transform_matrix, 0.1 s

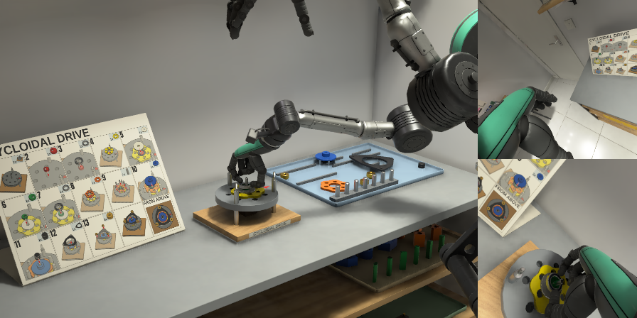R 559 -319 892, 1 0 -100, 73 -68 1, 15, tips 17 26 106, 17 67 109, 6 45 63, -10 43 56, -22 42 51. L 540 188 1366, 0 0 -100, -100 0 0, 96, tips 15 12 123, 21 -106 124, 4 -106 125, -13 -107 122, -28 -104 102. Base. Camera 624 1384 1572, -3 -94 -34, -100 3 0
right matrix: 0.678 0.735 0.009 0.559 0.735 -0.678 0.000 -0.319 0.006 0.007 -1.000 0.892; gripper: 0.015; thumb: 0.017 0.026 0.106; index: 0.017 0.067 0.109; middle: 0.006 0.045 0.063; ring: -0.010 0.043 0.056; little: -0.022 0.042 0.051
left matrix: 0.000 -1.000 -0.001 0.540 -1.000 0.000 0.005 0.188 -0.005 0.001 -1.000 1.366; gripper: 0.096; thumb: 0.015 0.012 0.123; index: 0.021 -0.106 0.124; middle: 0.004 -0.106 0.125; ring: -0.013 -0.107 0.122; little: -0.028 -0.104 0.102
base: 0.000 0.000 0.000

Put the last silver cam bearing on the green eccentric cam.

right matrix: 0.679 0.734 0.010 0.560 0.734 -0.679 0.000 -0.319 0.007 0.007 -1.000 0.889; gripper: 0.000; thumb: 0.017 0.029 0.104; index: 0.018 0.061 0.106; middle: 0.006 0.044 0.063; little: -0.021 0.042 0.051
